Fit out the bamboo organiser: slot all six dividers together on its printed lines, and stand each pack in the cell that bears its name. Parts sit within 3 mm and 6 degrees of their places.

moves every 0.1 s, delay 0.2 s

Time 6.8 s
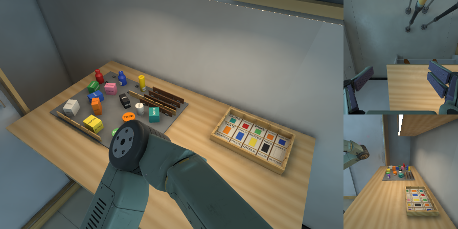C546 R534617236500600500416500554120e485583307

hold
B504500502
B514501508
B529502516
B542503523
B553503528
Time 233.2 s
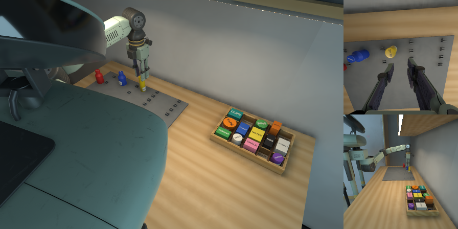C546 R462636449501600500581499441033e403596386

R448501523
R448501523
R448501523
R449500523501501501500
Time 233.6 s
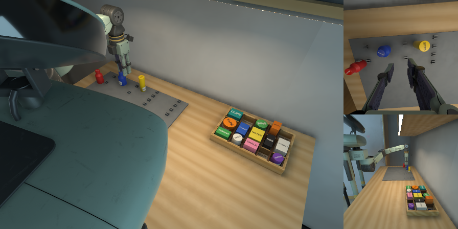C546 R440636459501600499580499440033e399598383

R449500522
R449501522
R455503521
R462505518
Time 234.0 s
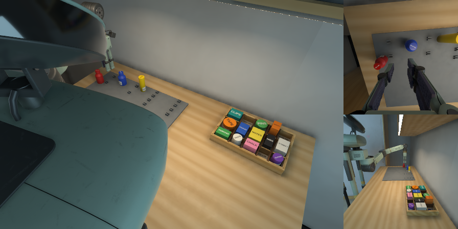C546 R418636469501600499580499439033e400599384

R476508512
R488509506
R496507503
hold
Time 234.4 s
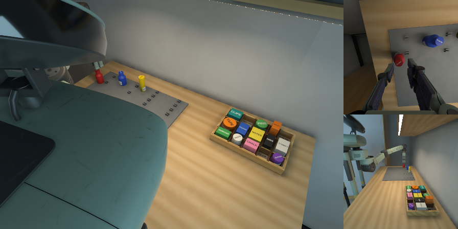C546 R405639476501600500580499439033e405600388

hold
hold
hold
R501509501
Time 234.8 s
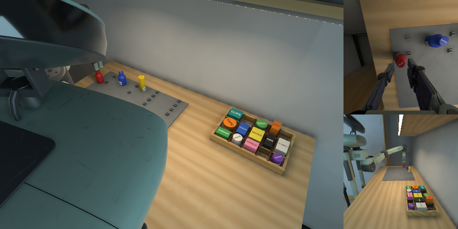C546 R404640476500600500580500439033e404601389

R501519501
R500521501
R500516500
R500508500
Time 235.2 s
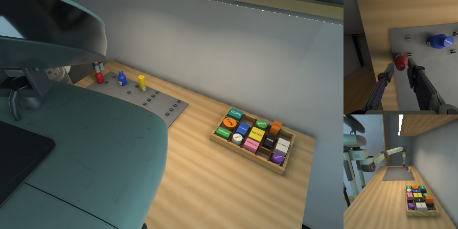C546 R404645476500600500580500439033e403603388

hold
hold
R500500500500500500480
hold
hold
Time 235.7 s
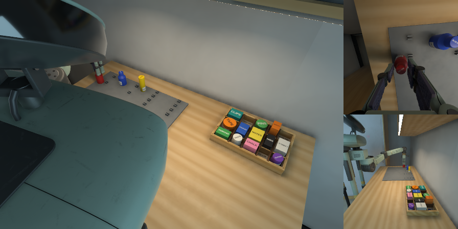C546 R404648477500600500580500439033e402605388

hold
hold
hold
hold
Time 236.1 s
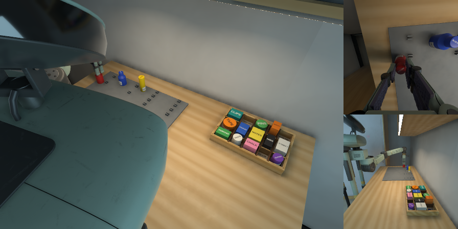C546 R404648477500600500580500440023e402605388

hold
hold
hold
R500489500
R500477500
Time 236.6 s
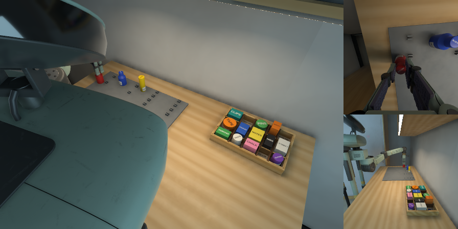C546 R404648477500600500580500440022e402605388

R501462500
R504455498
R515457494
R528466489
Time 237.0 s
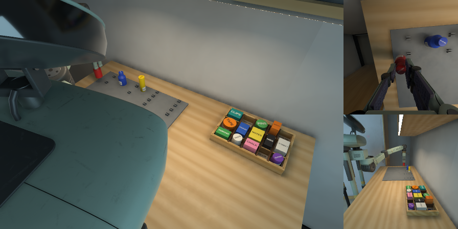C546 R405637476501600500580500439022e405601389

R540479484499501501500
R548490480499501500500
R551497479
R551499479
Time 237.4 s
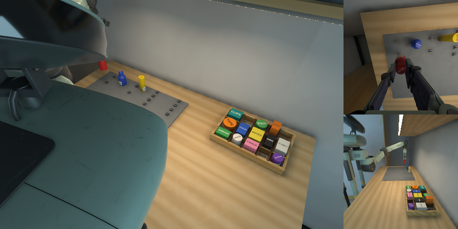C546 R418624471499600500579501439022e406593387

R552500478
R553500478
R553501478
R552501479
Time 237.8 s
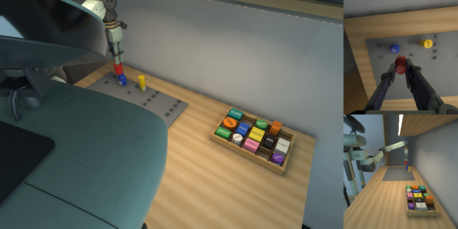C546 R440624461499600500579501439022e403591384

R552500479499501499500
R552500480e512500510
R553500479
R552501479
